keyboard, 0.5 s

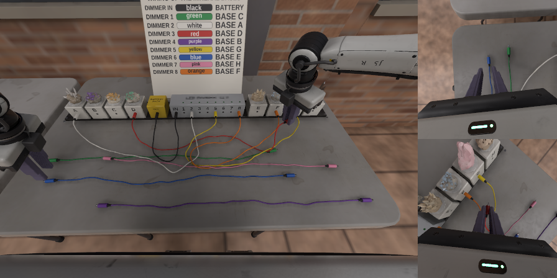R 280 412 402, 26 95 16, 53 0 -85, 11. L -473 424 209, -29 95 -5, -14 1 99, 26. Base. Head 0 53. Camera 506, 0 79 61, 100 0 0

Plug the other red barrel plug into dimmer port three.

R> a124 r3 q21 x11
